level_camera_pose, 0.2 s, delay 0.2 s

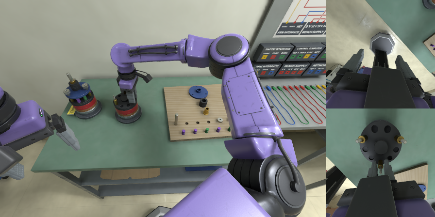R -139 460 469, 0 100 0, 14 0 99, 22. L -239 285 120, 0 100 0, 82 0 57, 94. Base. Head -34 49. Camera 592, 0 75 66, 100 0 0
R465615367500600500514500599022 L440571280500600500582500557094 B500500500 E500500

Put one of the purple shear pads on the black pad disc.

R466609367
